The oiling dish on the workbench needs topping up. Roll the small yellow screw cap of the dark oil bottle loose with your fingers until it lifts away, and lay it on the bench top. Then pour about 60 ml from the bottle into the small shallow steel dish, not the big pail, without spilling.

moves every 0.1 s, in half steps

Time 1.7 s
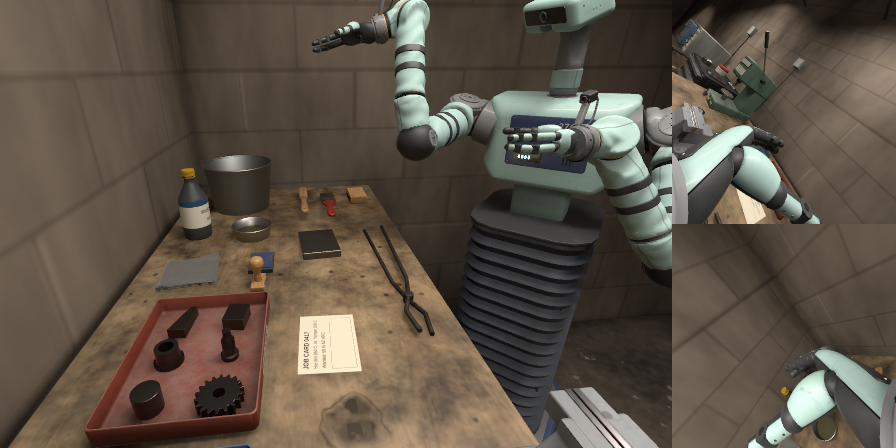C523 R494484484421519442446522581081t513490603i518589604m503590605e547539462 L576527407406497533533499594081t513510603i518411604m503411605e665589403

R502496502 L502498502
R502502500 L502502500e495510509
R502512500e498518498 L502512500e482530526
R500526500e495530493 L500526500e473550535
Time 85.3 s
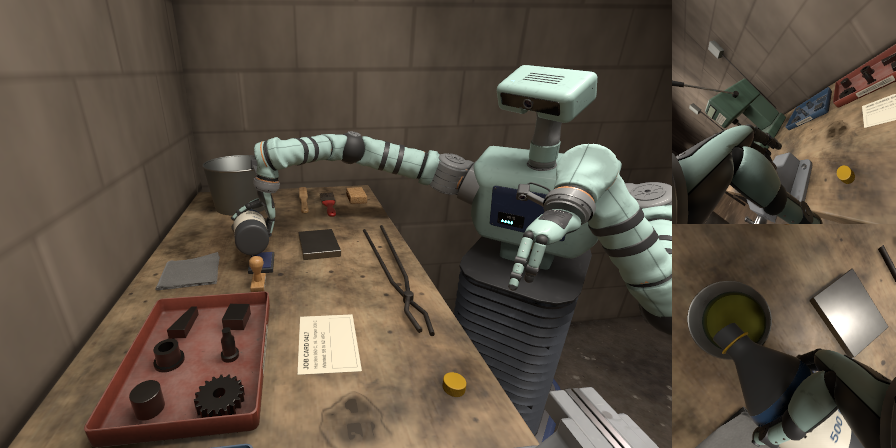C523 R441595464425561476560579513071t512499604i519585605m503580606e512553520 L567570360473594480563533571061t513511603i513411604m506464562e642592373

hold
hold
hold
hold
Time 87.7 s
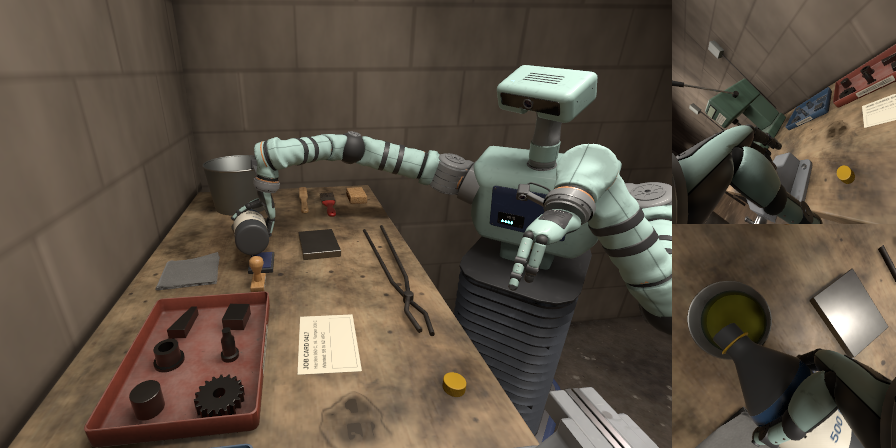C523 R441595464425561476560579513071t512499604i519585605m503580606e512553520 L567570360473594480563533571061t513511603i513411604m506464562e642592373

hold
hold
hold
hold
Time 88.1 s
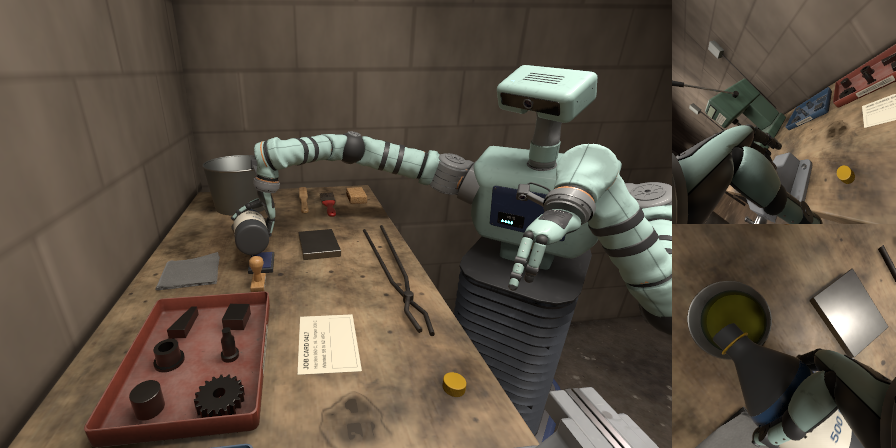C523 R441595464425561476560579513071t511499604i519585605m503580606e512553520 L567570360473594480563533571061t513511603i513411604m506464562e642592373

hold
hold
hold
hold
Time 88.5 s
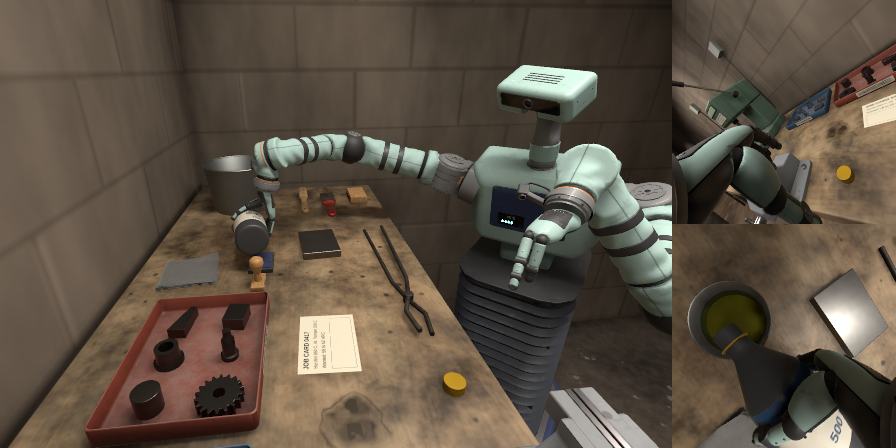C523 R441595464425561476560579513071t511499604i519585605m503580606e512553520 L567570360473594480563533571061t513511603i513411604m506464562e642592373

hold
R504492500
R505488499506500501500
R505484499516500505500
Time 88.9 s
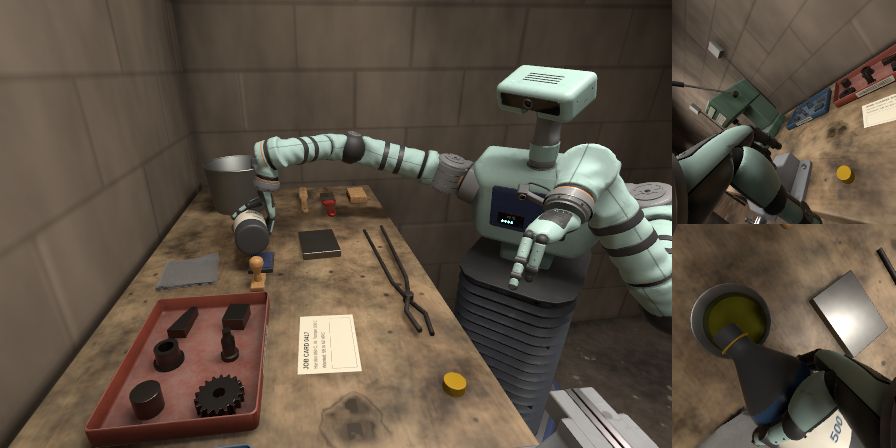C523 R441594464425562477560579514071t512499604i519585605m503580606e511553519 L567570361473594480563533571061t513511603i513411604m506464562e642592373

R505480499523500504500
R504474500527500505500
R504470500531500507500e505486452
R503470502530500508500
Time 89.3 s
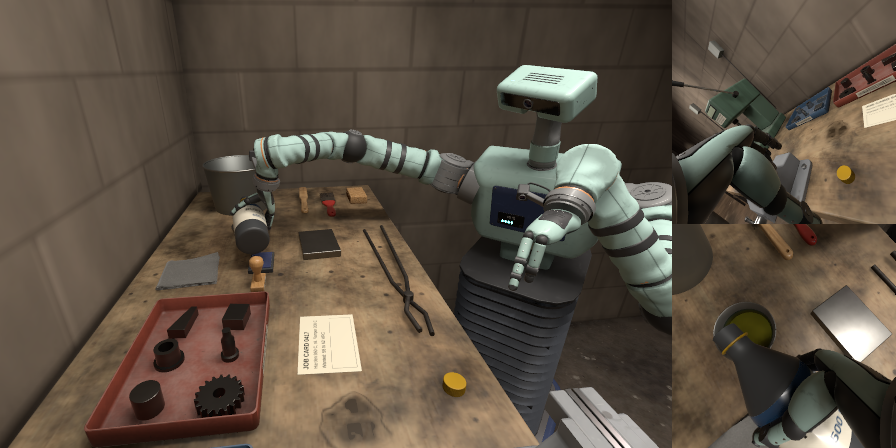C523 R441590464422562489557576531071t511499604i519585605m503580606e512551511 L567570360473594480562533571061t513511603i513411604m506464562e642592373

R505474503525500505500
R505480503519502504500
R503486502510502503500
R503492502503500502500
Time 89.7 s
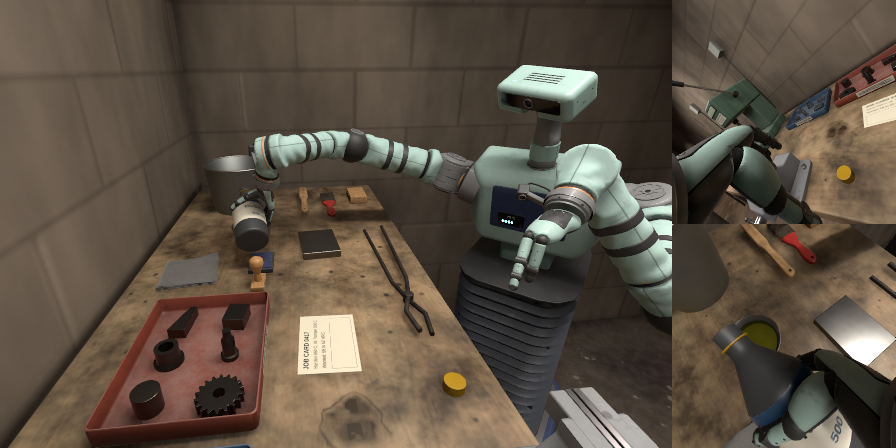C523 R440586464420560499554573541071t511499604i519585605m503580606e512549506 L567570360473594480563533571061t513511603i513411604m506464562e642592373

hold
hold
hold
hold
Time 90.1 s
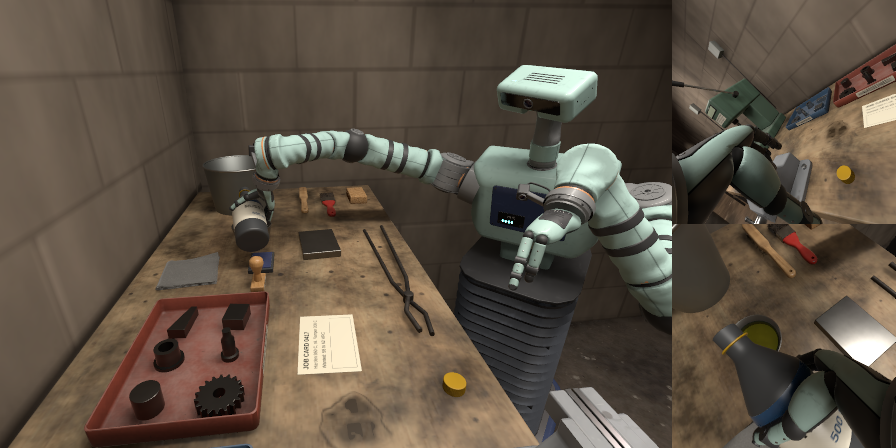C523 R440586465420560499554573542071t511499604i519585605m503580606e512549506 L567570360473594480563533571061t513511603i513411604m506464562e642592373

hold
hold
hold
hold
